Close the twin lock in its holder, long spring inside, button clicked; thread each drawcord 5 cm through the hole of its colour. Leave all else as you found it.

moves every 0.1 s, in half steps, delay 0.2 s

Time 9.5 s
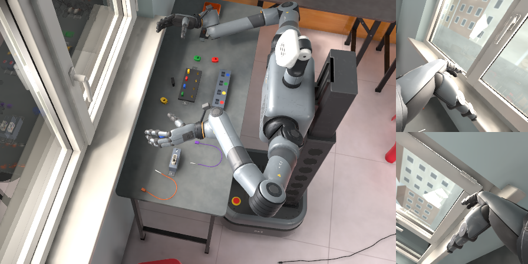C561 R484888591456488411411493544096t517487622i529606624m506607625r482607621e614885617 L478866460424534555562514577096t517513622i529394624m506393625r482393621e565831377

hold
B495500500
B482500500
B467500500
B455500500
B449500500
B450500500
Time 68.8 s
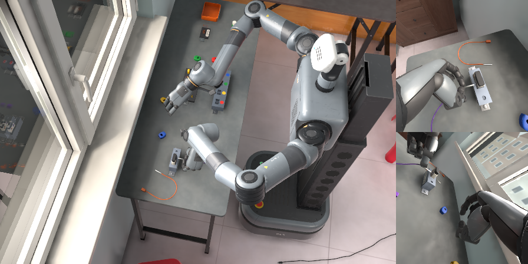C561 R487922511462592498439473426005t518531607i525562609m506544575r487540567e574868599 L501935458467585541506458591000t517462608i524448609m506456568r487459561e554846392

L492500503
L490498501
L490498503
L492500503
L492500503
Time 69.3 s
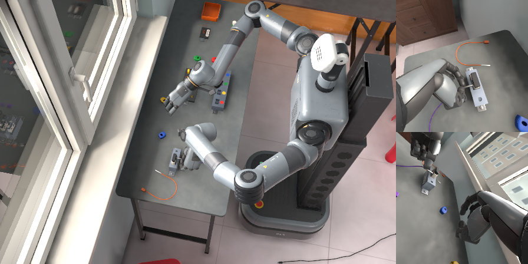C561 R487922511462592498439473426005t518531607i525562609m506544575r487540567e574868599 L498934459467585542505457590000t517462608i524448609m506456568r487459561e553847393

L490500501
L490500501
L490500501
hold
hold
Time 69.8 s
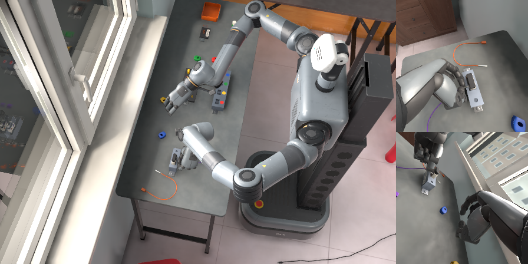C561 R487922511462592498439473426005t518531607i525562609m506544575r487540567e574868599 L496934459467585542505457590000t517462608i524448609m506456568r487459561e552847394

L500500502
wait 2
Lt501498499i500502499m500500501r500500501
Lt500502499i500497499m500500503r500501503
Lt501506500i501491500m500500505r500501505
Lt500507500i501490500m500500505
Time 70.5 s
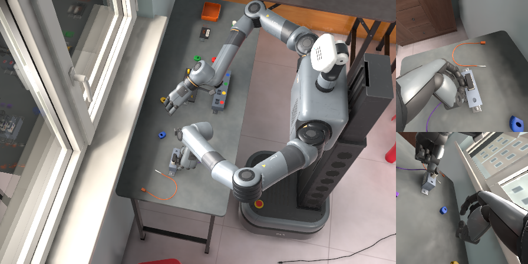C561 R487922511462592498439473426005t518531607i525562609m506544575r487540567e574868599 L496935459467585542505457590000t517462608i524448609m506456569r487459562e552847394

Lm500500504r500500503
Lt500503500
Li500498500
hold
Li500498501
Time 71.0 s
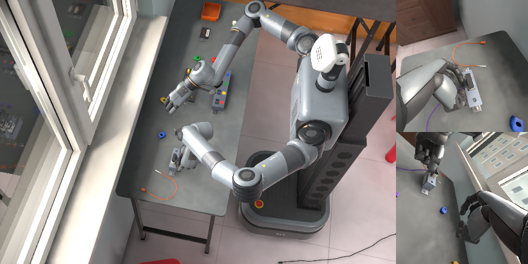C561 R487922511462592498439473426005t518531607i525562609m506544575r487540567e574868599 L496934459467585542505457590006t517470607i525438608m506456575r487460567e552847394

hold
L504502500500494502500
L510506499500482502500
L516512500503476506500
L518516500503476512500i500501499e495502507
L516518500504480518500
L510518499504486518500i500501500
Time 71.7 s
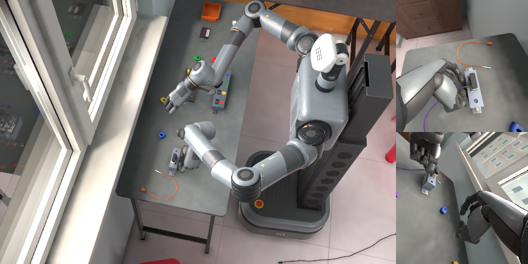C561 R487922511462592498439473426005t518531607i525562609m506544575r487540567e574868599 L498937459457582537494456590007t517470607i525437609m506456575r487460567e551848395

L506514499503494514500
hold
hold
L500500500
hold
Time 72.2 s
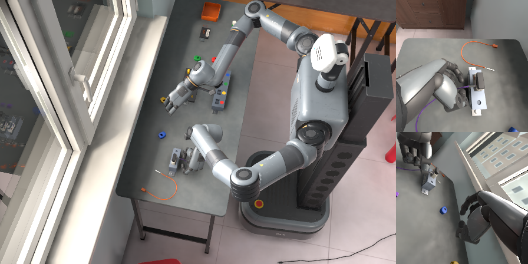C561 R487922511462592498439473426005t518531607i525562609m506544575r487540567e574868599 L499939459447577536493453588007t517470607i525437609m506456575r487460567e551849396

hold
Lt500498500i500503500
Lt500496500i500505500
Li500505500
Lt500497500i500505500
Lt500497500i500505500
Lt500497500i500505500
Lt500497500i500505499
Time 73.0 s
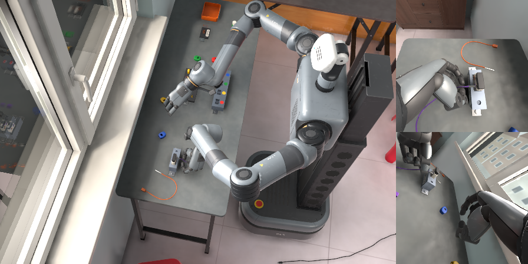C561 R487922511462592498439473426005t518531607i525562609m506544575r487540567e574868599 L499939459447577536493453588000t517465608i525446609m506456575r487460567e551849396

Lt500496500i500505499
Lt500496500i500505499
Lt500498500i500503499
Lt501497498i500504498m500500499r500500499
Lt501494497i500506496m500500497r500500497
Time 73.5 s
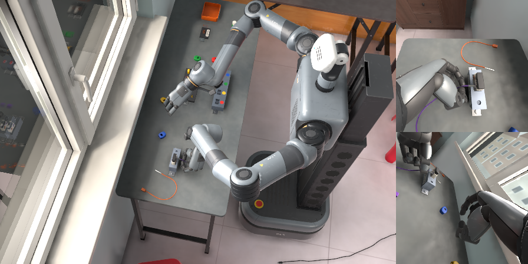C561 R487922511462592498439473426005t518531607i525562609m506544575r487540567e574868599 L499939459447577536493453588000t517463609i524448610m506456575r487460567e551849396

Lt501492496i500507495
Lm500500497r500500497
Lt501493497m500500497r500500497
Lm500500497r500500497
Lm500500497r500500497
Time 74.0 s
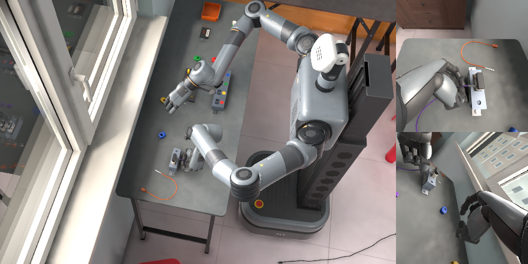C561 R487922511462592498439473426005t518531607i525562609m506544575r487540567e574868599 L499939459447577536493453588000t517463608i524449609m506456571r487459563e551849396

L500500500500500498500m500500497r500500497
L500496500497502488500m500500497
L498492500494506479500m500500497r500499497
L496490500493510471500m500500497
L496490500495512466500
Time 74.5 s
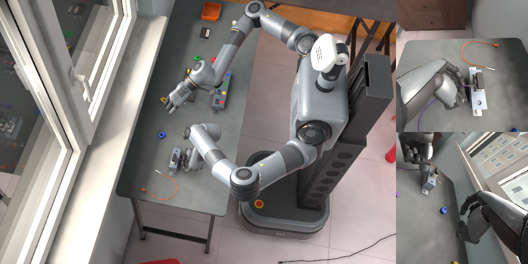C561 R487922511462592498439473426005t518531607i525562609m506544575r487540567e574868599 L499939459457583535491457590000t517463608i524449609m506456566r487459558e550849396

L492490501494512464500m500499498r500499499
L490488501492510465500
L488490503493510467500
L486492503495510468500r500499500
L488494503495510474500
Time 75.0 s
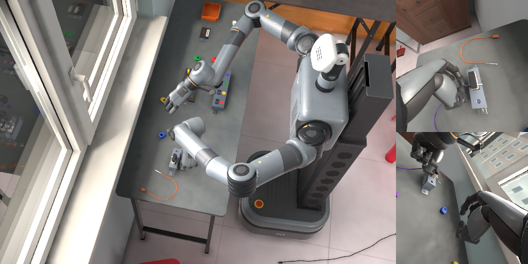C561 R487922511462592498439473426005t518531607i525562609m506544575r487540567e574868599 L498936459486593533487465593000t517463608i524449609m506455563r486458556e547850401

L490496501496506482500
hold
L498498500500500498500
Lt501494497
Lt500496499i499504498
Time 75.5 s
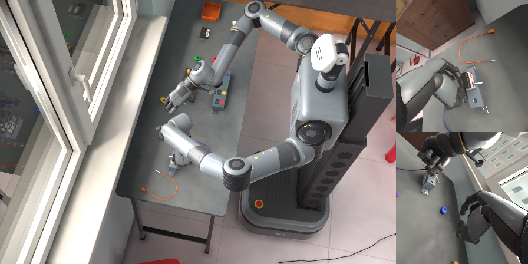C561 R487922511462592498439473426005t518531607i525562609m506544575r487540567e574868599 L497936459501595531487469594000t517463608i524449609m506455563r486457557e545851405

Lm500500501r500501501
Lt500496498m500501502
Lm500501503r500501502
hold
Lt501497499m500500502r500500502
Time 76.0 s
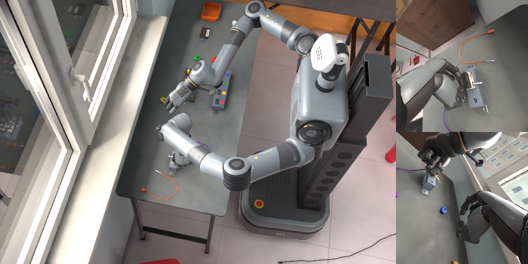C561 R487922511462592498439473426005t518531607i525562609m506544575r487540567e574868599 L497936459501595531487469594000t517463608i524449609m506456566r487458558e545851405

hold
hold
Lt500499499i500500498m500500502r500501502
Lt500503499i500494499m500500505r500501505
Lt500505500i501490500m500500506r500501506
Lt500506501m500500505r500501505
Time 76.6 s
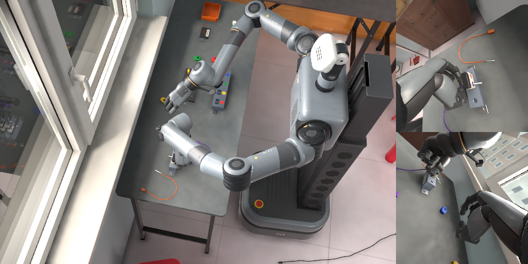C561 R487922511462592498439473426005t518531607i525562609m506544575r487540567e574868599 L497936459501595531487469594000t517463607i524448609m506456568r487459561e545851405

Lm500500503
Lm500500502
hold
hold
hold
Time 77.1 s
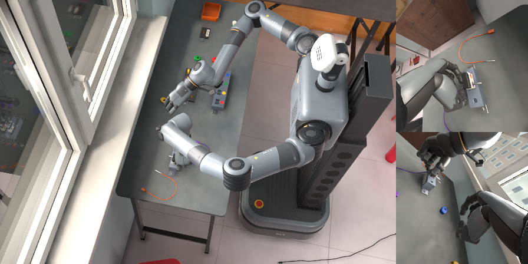C561 R487922511462592498439473426005t518531607i525562609m506544575r487540567e574868599 L497936459501595531487469594005t517469608i525439609m506456575r487460567e545851405

R499500494 L504496498
R493502471500498498500 L519484486
R484504445502496498500 L531470469500500502500
R480504424502494498500 L534472440503500506500
R479506412502494496500 L532482416505498510500
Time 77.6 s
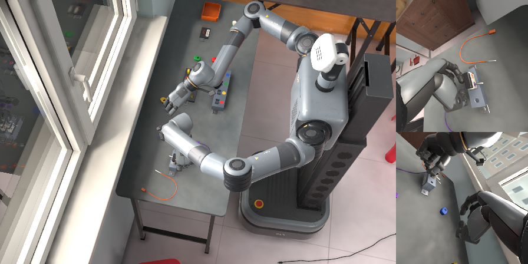C561 R485923506463593498440474425005t518531607i525562609m506544575r487540567e570869595 L500932457500595531487469594006t517469608i525439609m506456575r487460567e547849401

R476506408502494496500 L531490406505498510500
R477506410502494498500 L529490409505498510500e573472430
R477508412500496498500e458500422 L527490415505498510500
R479512414500496496500e463500419 L526488421505498510500
R486520419500496498500e474510426 L521492433503498506500
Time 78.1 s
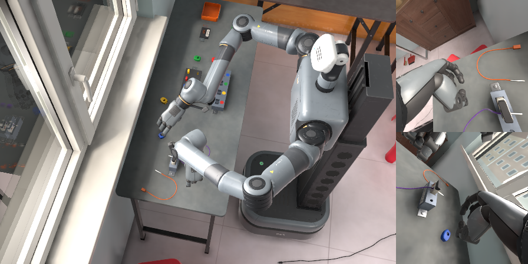C561 R479925482466594497443477421005t518531607i525562609m506544575r487540567e558870575 L508928433490593535489464593006t517469608i525439609m506456575r487460567e566842382

R493532430e483522435 L515496452502498504500
R497534448e493528450 L508498477
R498526466e499522468 L501498494
R500514484e498516480
R500504496500500500500e502508496
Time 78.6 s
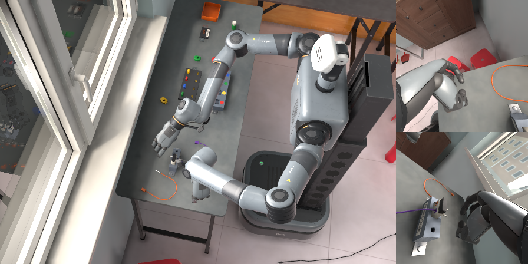C561 R477932465468595497444478420005t518531607i525562609m506544575r487540567e553875560 L511927423486592537490461592006t517469608i525439609m506456575r487460567e576840375

hold
hold
hold
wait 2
R514510499
R528520497
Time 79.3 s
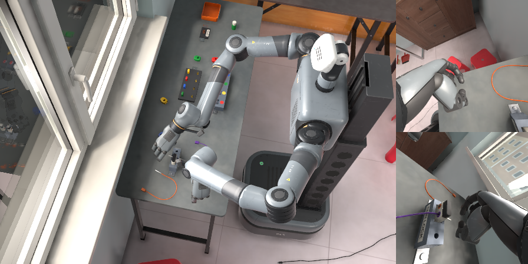C561 R476932464468595497444478420005t518531607i525562609m506544575r487540567e554876559 L511927423487592537489462592006t517469608i525439609m506456575r487460567e576840375

R528518497
R522508498
R518504496
R516504496
R510502497
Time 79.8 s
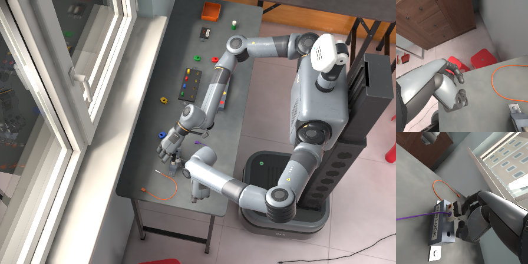C561 R483936463468595497444478420005t518531607i525562609m506544575r487540567e555880561 L511927423487592537489462592006t517469608i525439609m506456575r487460567e576840375

R504500500
hold
hold
Rt500503500i500497500
Rt500505500i500495500
Ri500495500
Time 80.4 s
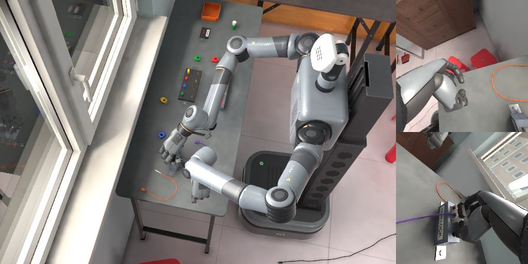C561 R484936463468595497444478420005t518531607i525561609m506544575r487540567e555880561 L511927423487592537489462592006t517469608i525439609m506456575r487460567e576840375

Rt500503500i500495500
Rt500502500i500495500
Rt500503500i500495500
Rt500503500i500496500
Rt500500499i500499499
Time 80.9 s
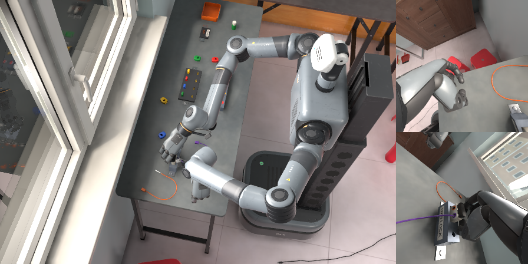C561 R484936463468595497444478420000t517537608i524553609m506544575r487540567e555880561 L511927423487592537489462592006t517469608i525439609m506456575r487460567e576840375

Rt501502498i500497497m500500499r500500499
Rt501504497i500496496m500500497r500500497
Rt501505498i500495497
Rm500500497r500500497
Rm500500497r500500497
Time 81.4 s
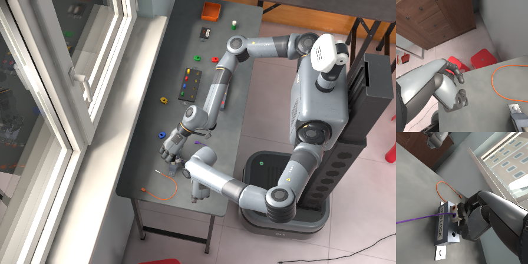C561 R484936463468595497444478420000t517538606i524552608m506544572r487540564e555880561 L511927423487592537489462592006t517469608i525439609m506456575r487460567e576840375

Rm500500497r500500497
Ri500495498m500500497r500500497
R496500502t501504499m500500497r500500497
R479502506
R461508508t501505498i500495497m500500497r500501498
R455522509500498500500
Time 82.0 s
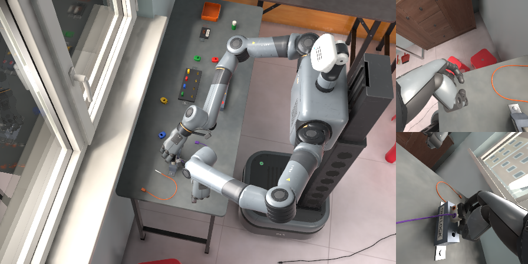C561 R482936464468595497444478420000t517538607i524551609m506544567r487540559e555880561 L511927423487592537489462592006t517469608i525439609m506456575r487460567e576840375

R461534508
R474538505t502505498m500501498r500501499
R484536504t502503499i500497498m500501499
R494522503m500500501r500501500
Rt502501500i500498499r500500501
